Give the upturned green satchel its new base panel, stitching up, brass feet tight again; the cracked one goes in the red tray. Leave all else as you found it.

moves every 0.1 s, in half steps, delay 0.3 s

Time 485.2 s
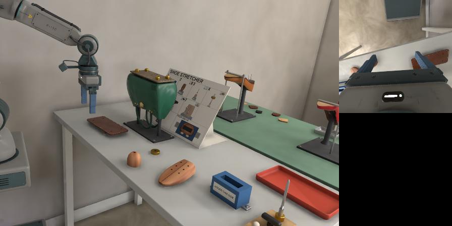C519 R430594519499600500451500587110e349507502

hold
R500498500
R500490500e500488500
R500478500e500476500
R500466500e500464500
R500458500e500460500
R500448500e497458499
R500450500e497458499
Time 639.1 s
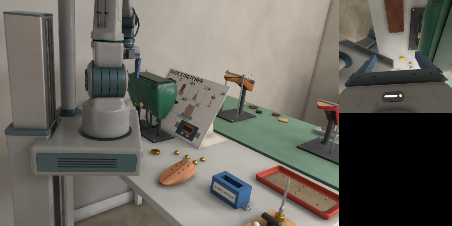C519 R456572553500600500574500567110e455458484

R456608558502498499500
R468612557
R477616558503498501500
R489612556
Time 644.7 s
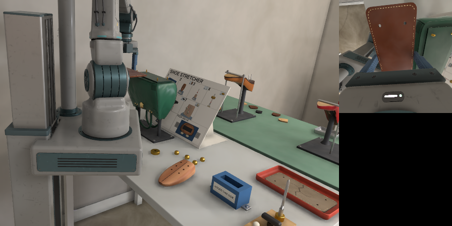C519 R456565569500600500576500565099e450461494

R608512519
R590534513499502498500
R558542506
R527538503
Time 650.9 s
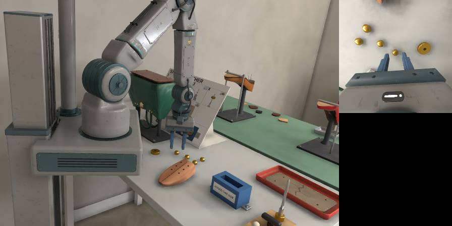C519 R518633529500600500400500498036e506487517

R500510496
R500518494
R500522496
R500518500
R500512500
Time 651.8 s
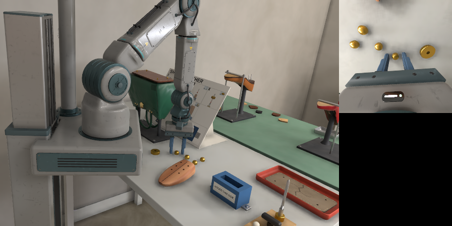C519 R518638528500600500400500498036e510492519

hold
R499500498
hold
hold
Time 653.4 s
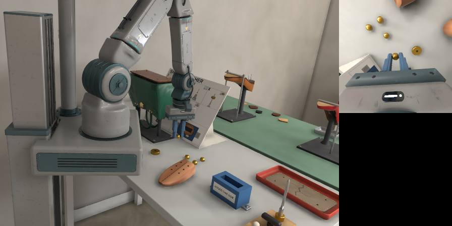C519 R517617530500600500410500457018e497475508

R474388533498396501500
R471392537500396500500
R465394543500396500500
R458396552498396501500
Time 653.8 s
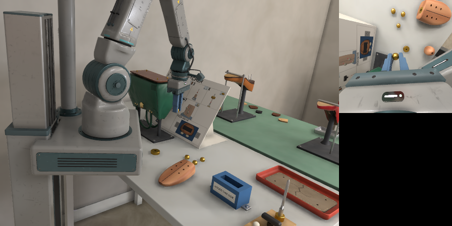C519 R513591535500600500463500407018e483463490

R449404562498398501500
R440430579501402502500
R434460590501410502500
R445502579498430501500
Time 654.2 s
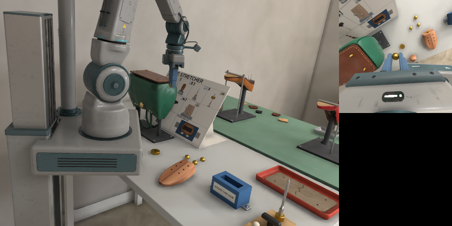C519 R506568543501600500537500407018e470459481

R461534555500452500500
R481542529503476501500
R495534508
R500518500
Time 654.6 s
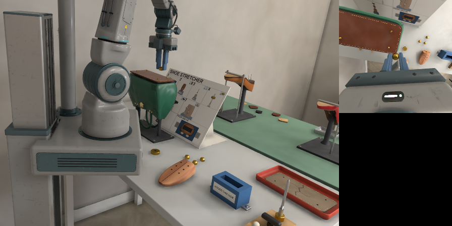C519 R494559560501600499585499448018e472459485

R500506500500500500500
R499500498
hold
hold
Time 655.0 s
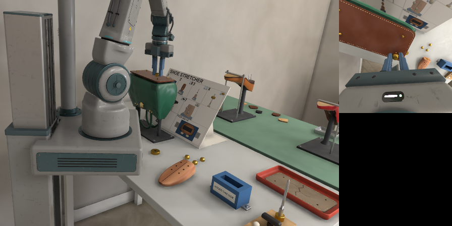C519 R491566564500600500591500458018e476461490

R502504499
R502508499
R500510500
R500510500
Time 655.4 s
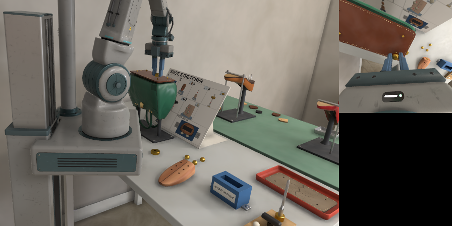C519 R491566563500600500591500458018e476461490

R500510500
R500512500
R500500500
hold
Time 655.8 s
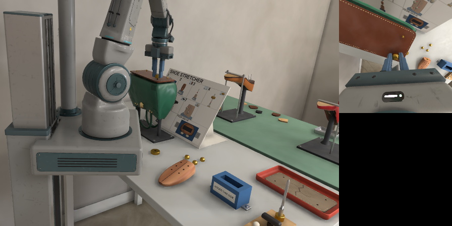C519 R491568563500600500591500458018e477461490

hold
hold
hold
hold
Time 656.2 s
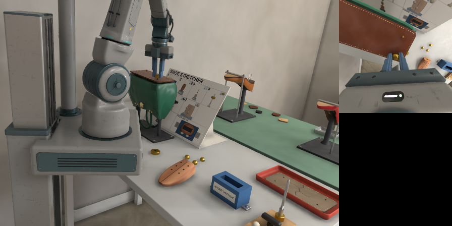C519 R491568563500600500591500458018e477461490

R500502500
R500504500
R501506502
R500508500
R500506500
R500504500
hold
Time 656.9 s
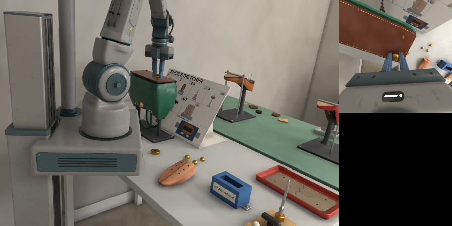C519 R491569564500600500591500458018e477462491

hold
R500504500500550500500
R500504500500600500500
R500504500501622502500
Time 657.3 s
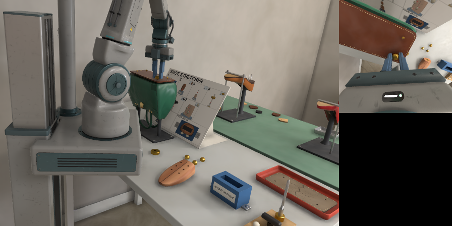C519 R492569564500600500591500458018e477462491

R500504500501624502500
R498504501501624502500
R498504501500624500500
R498504501502624499500
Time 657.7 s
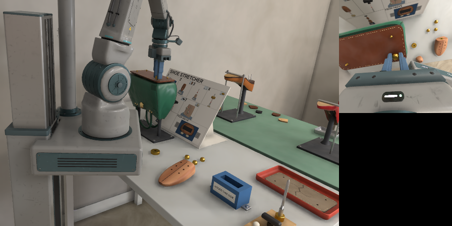C519 R492569564500600500544500410018e476462492

R498504501502624499500
R498504501503624501500
R498504501503624501500
R498504501503624501500
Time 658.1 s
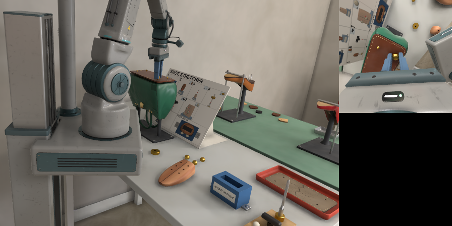C519 R492569564500600500457500410018e473461493

R498504501500624500500
R498504501500624500500
R498504501501624502500
R499504503503624501500
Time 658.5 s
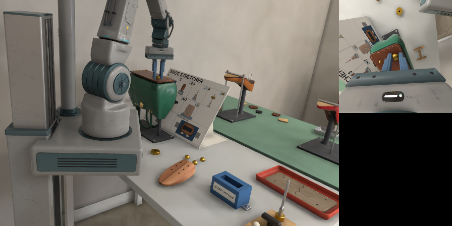C519 R492569563500600500403500477018e471461493

R500504500502622499500
R500504500503622501500
R500504500501624502500e486500508
R500504500501624502500
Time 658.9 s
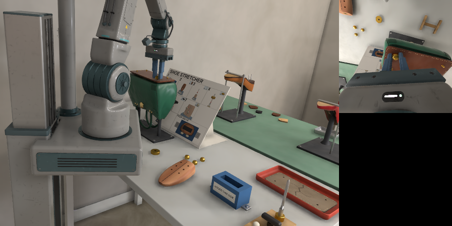C519 R491569563500600500421500562018e470461494

R500504500500624500500
R500504500500624500500
R500504500503624501500
R500504500503624501500
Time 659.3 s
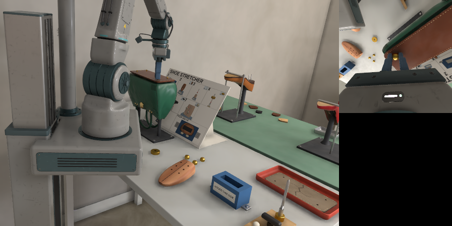C519 R491569564500600500499500600018e467461495

R499504498500608500514
R499504498500526500512
R499504498500434500500
R500498500500388500500
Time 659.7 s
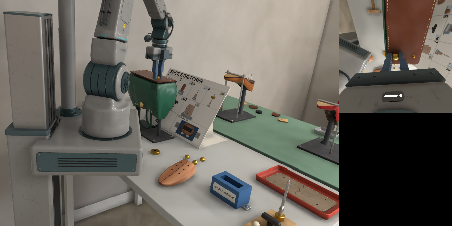C519 R491569564500600500577500564018e465461495

R500498500500378500500
R500498500500378500500
R500500500499378498500
R500500500499378498500
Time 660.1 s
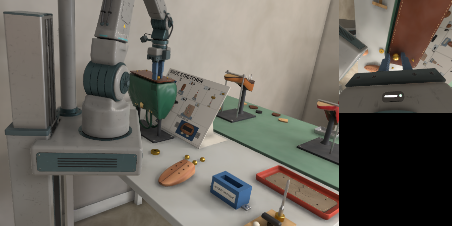C519 R491570564500600500541500591030e466461495

R500500500500378500500
R500500500498378501500
R500500500500378500500
R500500500500378500500
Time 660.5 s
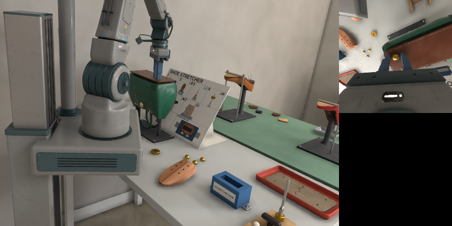C519 R491570564500600500454500589030e468461494

R502498499499378498500
R502500499499376498500
R500500500499378498500e502500499
R499500498497378499500
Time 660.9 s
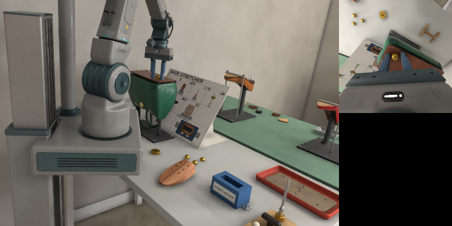C519 R491570564500600500402500520030e470461494

R497498499498378501500
R502500499500378500500
R502500499500378500500
R500500500499378498500
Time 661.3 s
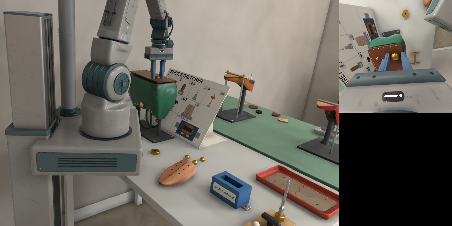C519 R491570564500600500423500436030e471461493

R500500500499378498500
R500500500500378500500
R500498500498378501500
R500500500498378501500
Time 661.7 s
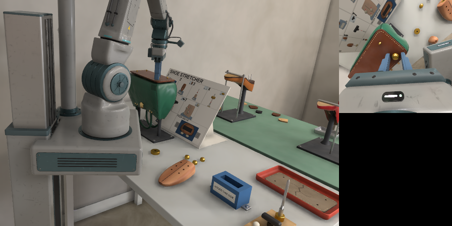C519 R491569564500600500491500400030e474461492

R500500500500386500500
R500500500500426500500
hold
R500500500500496500500
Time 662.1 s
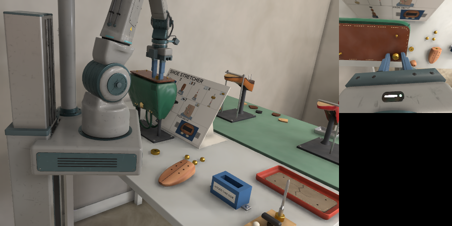C519 R491569564500600500579500439030e477462492

hold
hold
R500500500500550500469
R500500500500600500500
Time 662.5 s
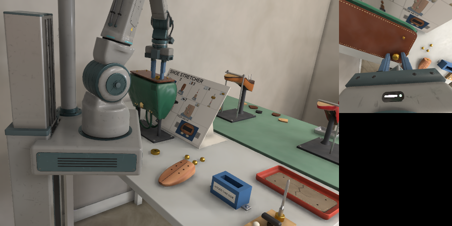C519 R491569564500600500591500458030e478462491

R498500501502622499500
R500498500502622499500
R500498500500622500500
R500498500501622502500
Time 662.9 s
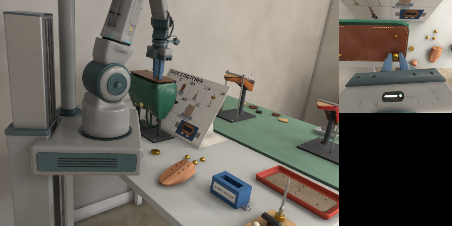C519 R491569564500600500562500422019e477462492

R500498500503622501500
R500498500502622499500e480498503
R499498498502622499500
R499498498502622499500
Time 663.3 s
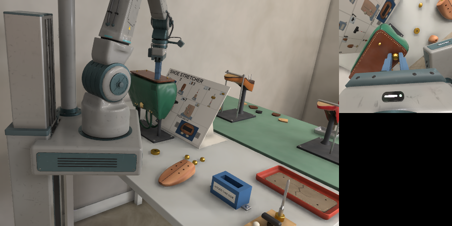C519 R491570564500600500478500402019e475462492

R497498499503622501500
R497498499500622500500
R497498499500624500500
R499498498501624502500
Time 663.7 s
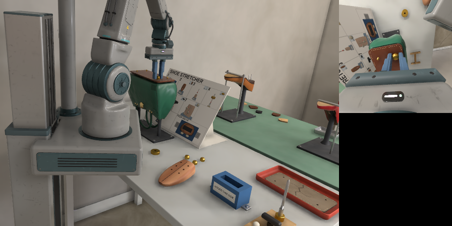C519 R491570564500600500410500456019e471461493

R499498498503622501500
R497498499502622499500
R497498499501622502500
R497498499501622502500
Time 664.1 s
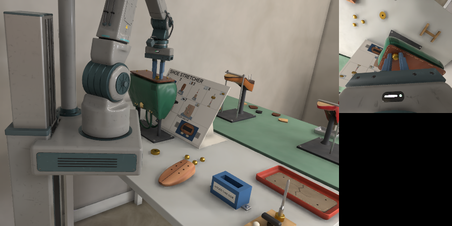C519 R491570564500600500406500533019e470461494

R497498499501622502500
R497498499503622501500
R497498499503622501500
R497498499503622501500
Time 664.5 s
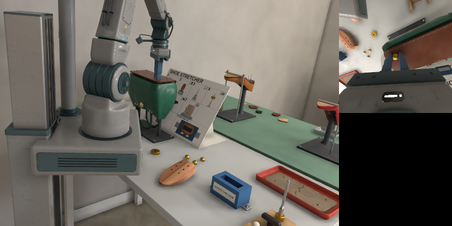C519 R492570564500600500477500597019e468461494

R497498499501622502500
R497498499500606500514e485500506
R497498499500524500511
R500500500500434500500
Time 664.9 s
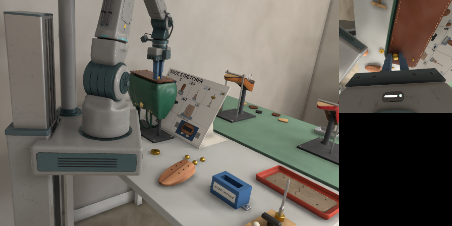C519 R492570564500600500553500585019e466461495

R504500499500388500500
R500500500500378500500
R498500501500376500500
R500500500500376500500
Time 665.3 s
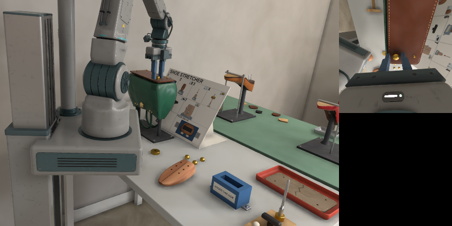C519 R491570564500600500560500580030e465461495

R502500499498378501500
R500500500499378498500
R500500500499378498500
R500500500500378500500
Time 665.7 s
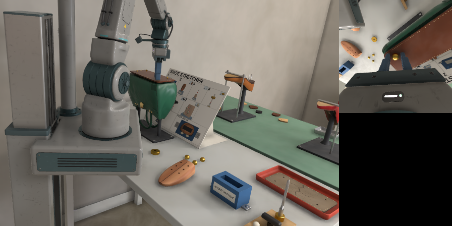C519 R491569564500600500475500597030e467461494

R500500500498378501500
R500500500499378498500
R500500500499378498500
R499500498500378500500
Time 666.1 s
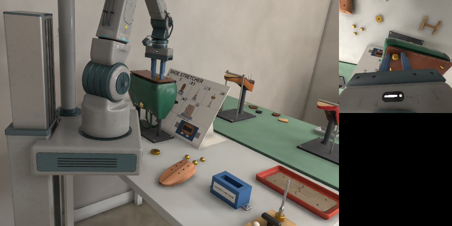C519 R491570564500600500409500541030e469461494

R502500499498378501500
R502500499499378498500
R500500500499378498500
R497498499500378500500e504500499
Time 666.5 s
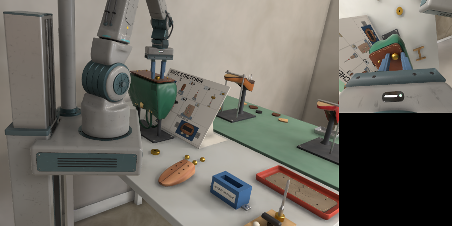C519 R491570564500600500411500455030e472461493

R500498500498376501500
R500500500499376498500
R502500499499378498500
R499500498500378500500
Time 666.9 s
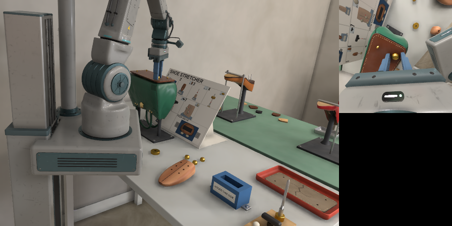C519 R491569564500600500480500402030e473461493

R500500500498378501500
R500500500498386501500
R500500500500428500500
hold
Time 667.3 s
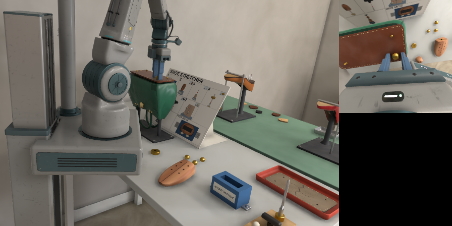C519 R491569564500600500564500423030e476462492

R500500500500496500500
R500500500
hold
R499500498500508500470
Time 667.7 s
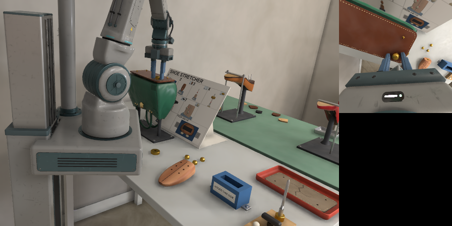C519 R491570564500600500591500457030e478462491

R500500500502550499500
R498500501502596499500
R500500500501618502500
R500500500501622502500
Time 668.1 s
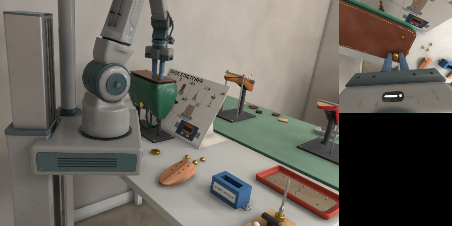C519 R491570563500600500588500452019e478462491

R500500500502622499500
R500500500502622499500
R500500500502622499500
R500500500503622501500
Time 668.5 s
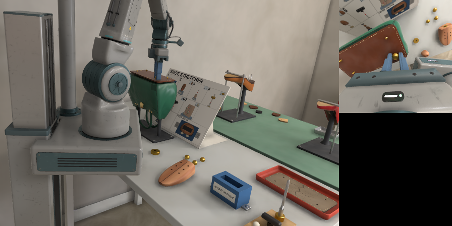C519 R491570564500600500522500402019e476462492

R500500500503622501500
R499500498502622499500
R499498498500624500500
R499498498501624502500
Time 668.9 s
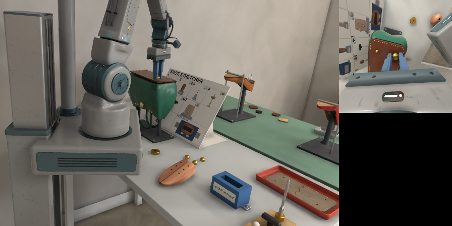C519 R491570564500600500438500422019e473461493

R499498498503622501500e484500504
R499498498500622500500
R499498498500622500500
R497498499501622502500
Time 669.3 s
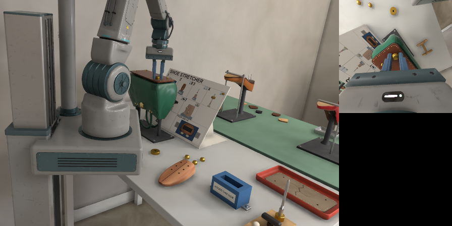C519 R491570564500600500400500500019e471461494

R497498499503622501500
R497498499503622501500
R497498499501622502500
R497498499501622502500
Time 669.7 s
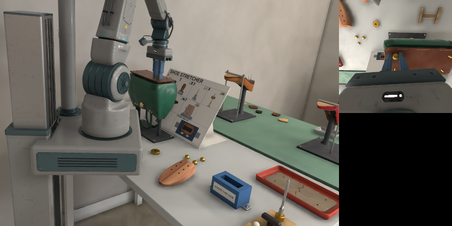C519 R492570564500600500437500578019e469461494

R497498499501622502500
R497498499503622501500
R497498499503624501500
R498498501502606499514
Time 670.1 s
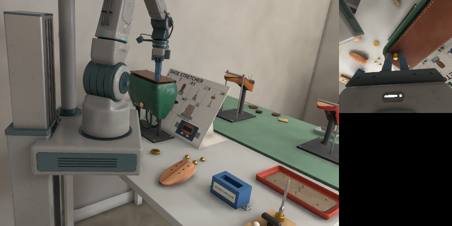C519 R492570564500600499522500598019e467461495

R498498501500522500511
R498500501500432500500
R502500499500388500500
R502500499500378500500
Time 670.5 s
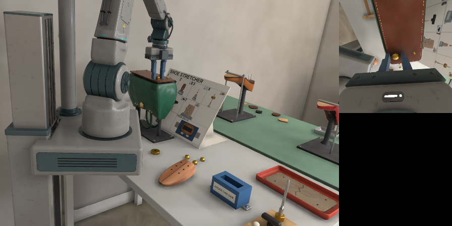C519 R491570564500600500584500555033e465461495

R500500500500378500500
R500500500500378500500e502500499
R500500500499378498500
R497500499499376498500
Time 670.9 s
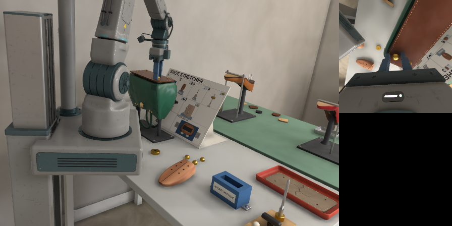C519 R491570564500600500530500595030e467461495

R501500497498378501500
R502500499498378501500
R500500500500378500500
R500500500499378498500
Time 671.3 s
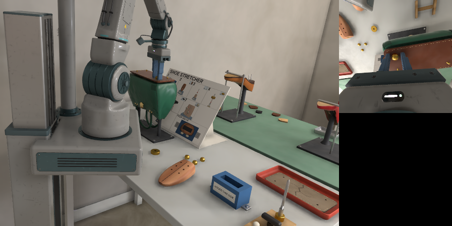C519 R491570564500600500435500576030e468461494

R500500500499378498500
R500500500500378500500
R500500500500378500500
R502500499499378498500
